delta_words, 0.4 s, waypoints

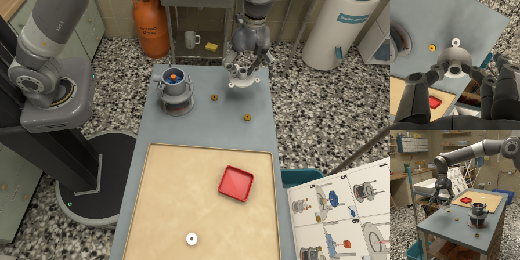R 150 569 590, -2 100 0, 97 2 25, 25, tips 0 -26 175, 30 95 176, 0 23 178, -30 95 176. Camera 1563, -2 85 53, 100 2 0

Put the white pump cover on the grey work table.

R right 13 down 79 away 1 tipright 1 close 15t500520492i500500500m500470487r500500500
